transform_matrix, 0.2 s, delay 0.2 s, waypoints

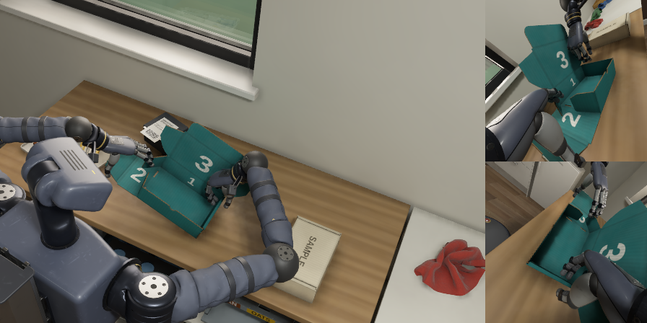R 559 -91 885, 0 -7 -100, -6 100 -7, 25, tips 15 26 125, 24 66 126, 6 67 125, -10 40 66, -21 39 60. L 476 188 927, 10 -8 -99, -77 62 -13, 96, tips 15 20 118, 21 -114 119, 3 -111 121, -11 -119 115, -29 -112 97. Base. Camera -410 -649 2160, 64 33 -70, 52 -85 8
right matrix: -0.998 -0.065 0.003 0.559 -0.065 0.995 -0.071 -0.091 0.002 -0.071 -0.997 0.885; gripper: 0.025; thumb: 0.015 0.026 0.125; index: 0.024 0.066 0.126; middle: 0.006 0.067 0.125; ring: -0.010 0.040 0.066; little: -0.021 0.039 0.060
left matrix: -0.630 -0.770 0.104 0.476 -0.777 0.624 -0.084 0.188 0.000 -0.134 -0.991 0.927; gripper: 0.096; thumb: 0.015 0.020 0.118; index: 0.021 -0.114 0.119; middle: 0.003 -0.111 0.121; ring: -0.011 -0.119 0.115; little: -0.029 -0.112 0.097
base: 0.000 0.000 0.000

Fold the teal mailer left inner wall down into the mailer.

right matrix: -0.998 -0.065 0.002 0.560 -0.065 0.995 -0.071 -0.091 0.002 -0.071 -0.997 0.884; thumb: 0.015 0.027 0.125; middle: 0.006 0.066 0.125; ring: -0.010 0.040 0.065; little: -0.021 0.039 0.059
left matrix: -0.582 -0.806 0.109 0.472 -0.813 0.576 -0.078 0.185 0.000 -0.134 -0.991 0.917; index: 0.021 -0.113 0.119; middle: 0.003 -0.114 0.121; ring: -0.010 -0.116 0.116
base: 0.000 0.000 -0.001
